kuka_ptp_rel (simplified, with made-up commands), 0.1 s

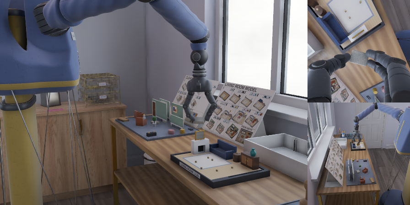R joints 108 55 -126 109 -69 1 -13, 692 -424 170, 0 -5 -100, -90 43 -2, 42, tips 0 -33 176, 15 28 177, -15 34 178. Torso joints 809. Base. Camera 196 -1858 508, 19 96 -18, 98 -20 -2

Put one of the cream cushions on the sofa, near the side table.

PTP_REL {A1 -0.26, A2 0.99, A3 0.39, A4 -1.41, A5 0.04, A6 0.23, A7 1.91}
GRIP(27.2)
